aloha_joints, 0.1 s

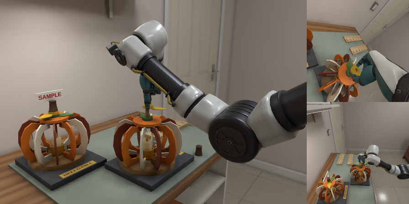R joints 44 16 78 -19 -101 48, 560 -443 228, 0 0 -100, 42 -91 0, 16, tips 15 24 124, 15 68 126, 7 44 65, -10 42 58, -21 41 53. Torso joints 449. Base. Camera 185 182 422, 48 -84 -25, -87 -50 1
[0.775, 0.285, 1.368, -0.328, -1.764, 0.845, 0.17, 0.015, 0.024, 0.124, 0.015, 0.068, 0.126, 0.007, 0.044, 0.065, -0.010, 0.042, 0.058, -0.021, 0.041, 0.053, 0.449, 0.000, 0.000, 0.000]

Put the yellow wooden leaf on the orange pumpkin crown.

[0.778, 0.278, 1.361, -0.334, -1.760, 0.847, 0.01, 0.015, 0.032, 0.123, 0.016, 0.059, 0.124, 0.006, 0.044, 0.066, -0.010, 0.041, 0.059, -0.021, 0.041, 0.053, 0.449, 0.000, 0.000, 0.000]
